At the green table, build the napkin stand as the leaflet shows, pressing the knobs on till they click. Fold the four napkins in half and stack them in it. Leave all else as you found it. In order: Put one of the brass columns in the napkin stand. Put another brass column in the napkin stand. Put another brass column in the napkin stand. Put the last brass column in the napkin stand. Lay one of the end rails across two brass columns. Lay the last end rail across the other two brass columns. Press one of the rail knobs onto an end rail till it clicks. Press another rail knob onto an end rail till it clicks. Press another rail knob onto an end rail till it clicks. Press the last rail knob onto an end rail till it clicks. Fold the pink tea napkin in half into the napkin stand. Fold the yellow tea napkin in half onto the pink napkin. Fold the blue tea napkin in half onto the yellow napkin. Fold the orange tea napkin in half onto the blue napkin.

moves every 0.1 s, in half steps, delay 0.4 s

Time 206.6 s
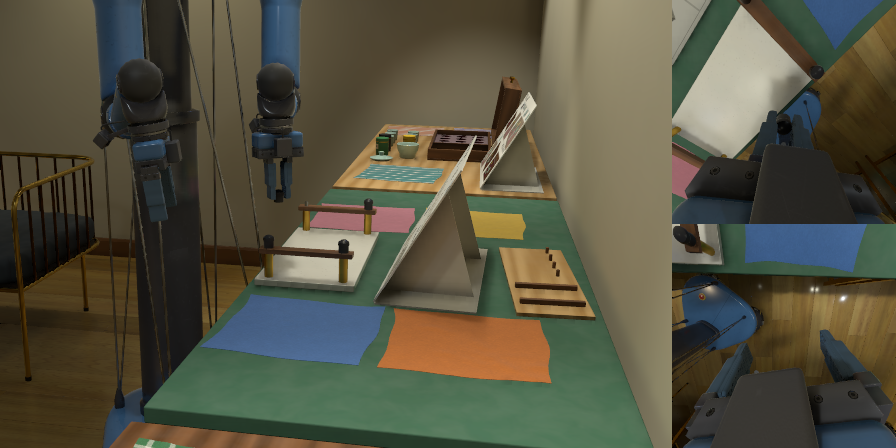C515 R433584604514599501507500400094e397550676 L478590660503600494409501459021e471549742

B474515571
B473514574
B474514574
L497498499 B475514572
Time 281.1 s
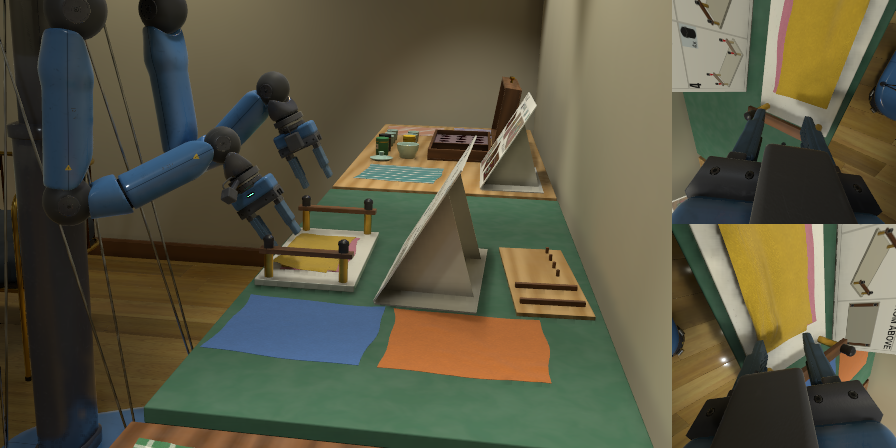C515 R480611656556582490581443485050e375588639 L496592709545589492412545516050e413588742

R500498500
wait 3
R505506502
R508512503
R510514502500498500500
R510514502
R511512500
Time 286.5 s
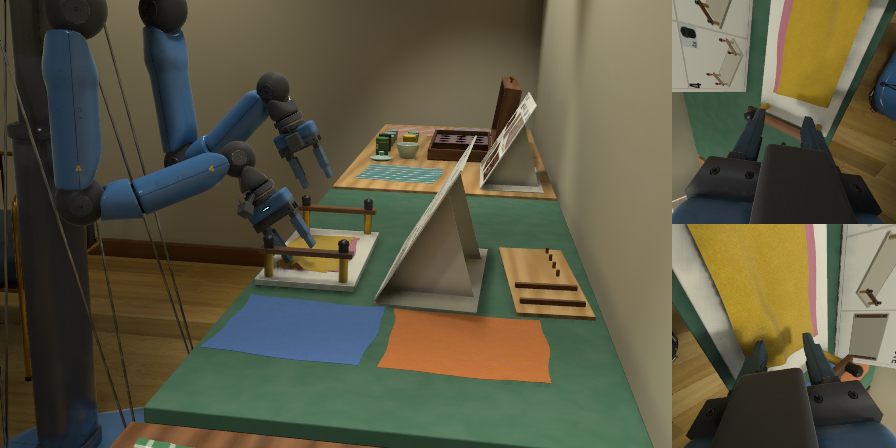C515 R488619658557582490580442486050e380588640 L496592709544589492412545516050e413588742

R519476490
R526482489
R529490488
R531494487
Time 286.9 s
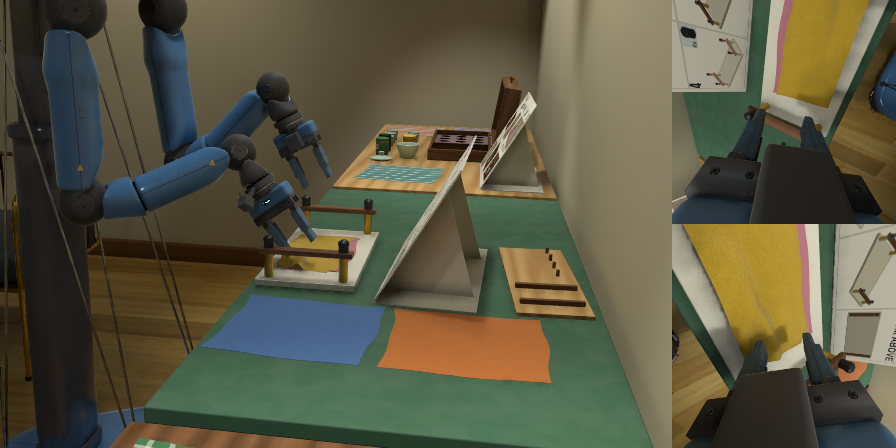C515 R489614657556582490581443485050e383588641 L496592709545589492412545516050e413588742

R531500487
R530506489
R528512490
R527514491
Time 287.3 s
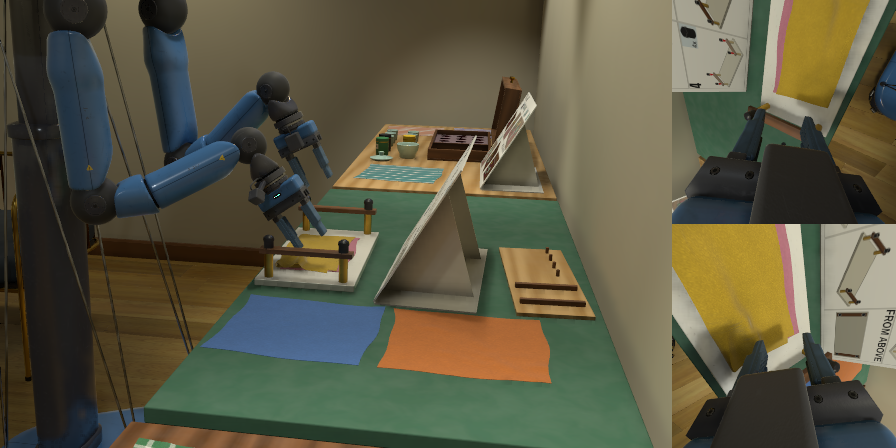C515 R496611654556582490581443485050e389588643 L496592709545589492412545516050e413588742

R518518492
R513522495
R507520497
R501514497
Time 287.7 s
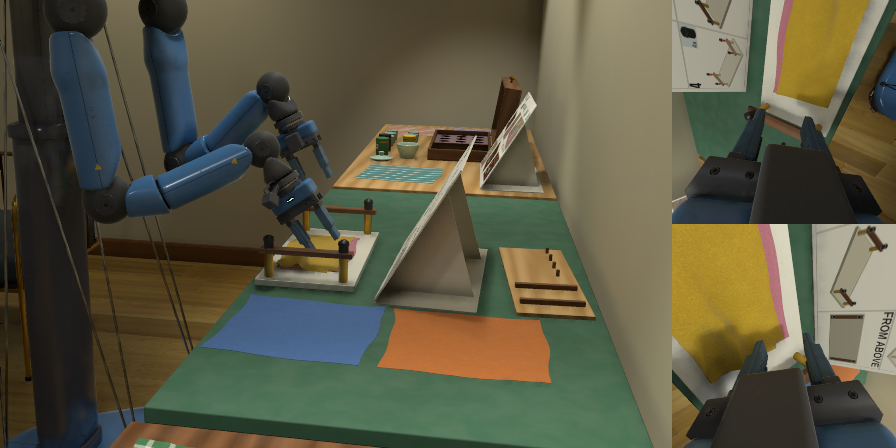C515 R502613652556582490581443485050e394588643 L496592709545589492412545516050e413588742

R499510498
R500506500
R500504500
hold
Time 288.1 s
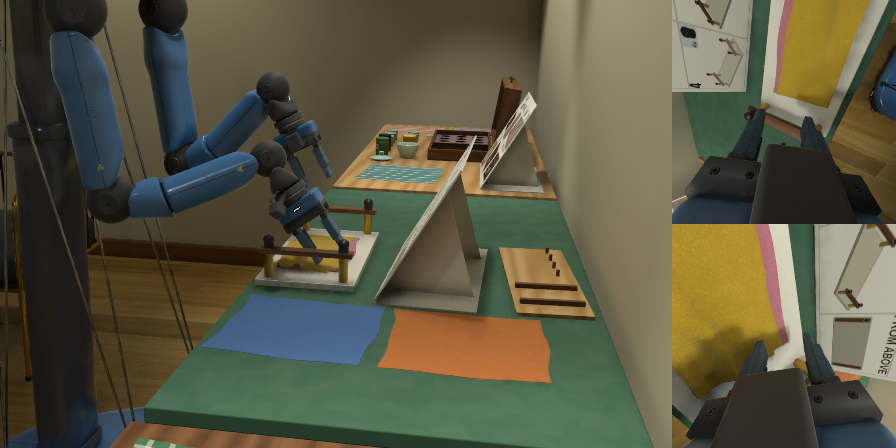C515 R504618651556582490581443485050e394588643 L496592709545589492412545516050e413588742

R498502501
hold
R500500500
hold
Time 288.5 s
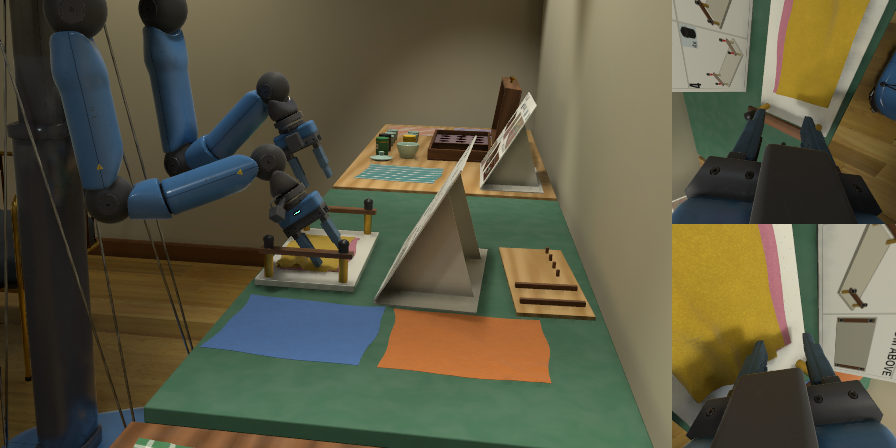C515 R504619651556582490581443485050e394588643 L496592709545589492412545516050e413588742

hold
R505500502
R510500502
R512500503
R512500502
R507500501
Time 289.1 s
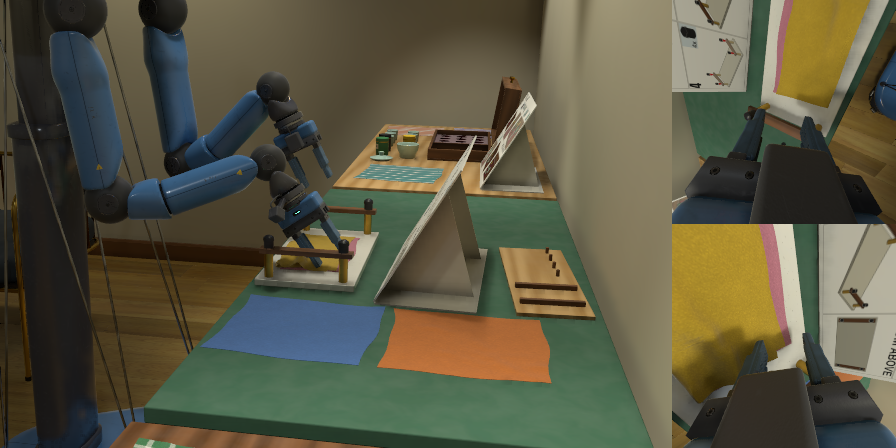C515 R504619651556582490581443485050e394588643 L496592709545589492412545516050e413588742

hold
hold
R495500498
R490500498
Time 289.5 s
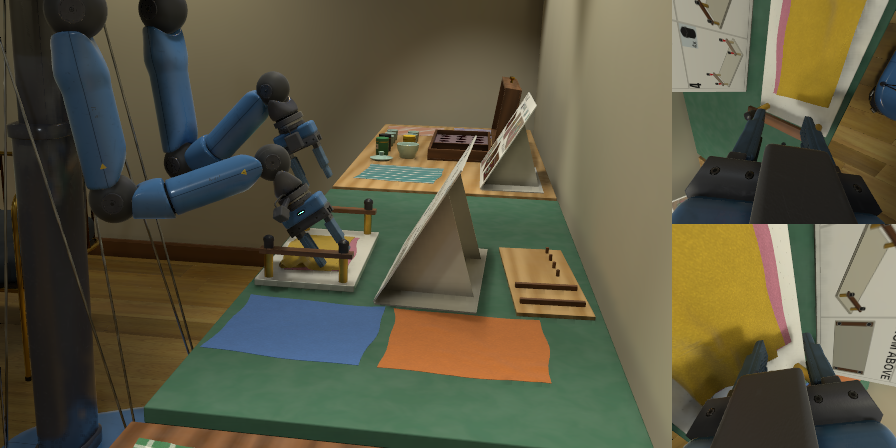C515 R506619651556582490581443485050e397587644 L496592709545589492412545516050e413588742

R490500498
R490500498
R493496499
R497492499
